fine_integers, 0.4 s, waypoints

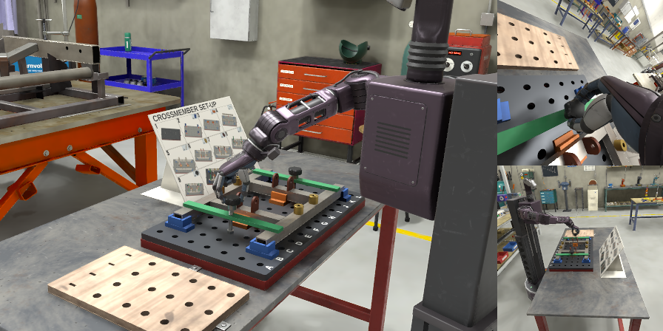R 490 56 113, -2 1 -100, 60 80 0, 31, tips 12 17 104, 21 60 105, 5 60 105, -8 36 47, -18 35 42. Base. Camera -428 854 588, 70 -65 -31, -67 -74 3
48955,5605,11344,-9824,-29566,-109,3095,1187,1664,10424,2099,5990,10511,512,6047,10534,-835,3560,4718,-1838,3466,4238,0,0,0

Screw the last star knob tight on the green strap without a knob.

49231,5696,10663,-10417,-29656,-36,1653,1362,3967,9825,1965,4921,10231,512,4976,10123,-851,3491,4689,-1812,3469,4226,-5,0,0
